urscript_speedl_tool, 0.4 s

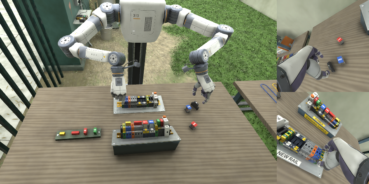R -53 640 546, 1 100 0, 12 0 -99, 22, tips 15 20 124, 15 70 125, 6 45 63, -10 43 56, -22 42 51. L 364 604 548, 0 100 -1, -53 1 85, 35, tips 15 -12 124, 15 -81 125, 7 -43 74, -10 -40 66, -22 -39 59. Base. Camera 693, 4 72 69, 100 -5 0

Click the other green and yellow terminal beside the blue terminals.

speedl(in_tool([0.000, 0.000, 0.043, 0.00, 0.00, 0.00]), a=5) # right
rq_move(237) # right
set_thumb([0.000, 0.000, 0.000]) # right
set_index([0.000, 0.000, 0.000]) # right
set_middle([0.000, 0.000, 0.000]) # right
set_ring([0.000, 0.000, 0.000]) # right
set_little([0.000, 0.000, 0.000]) # right
speedl(in_tool([0.000, 0.000, 0.000, 0.00, 0.00, 0.00]), a=5) # left
rq_move(162) # left
set_thumb([0.000, 0.000, 0.000]) # left
set_index([0.000, 0.000, 0.000]) # left
set_middle([0.000, 0.000, 0.000]) # left
set_ring([0.000, 0.000, 0.000]) # left
set_little([0.000, 0.000, 0.000]) # left
set_base([0.000, 0.000, 0.000])
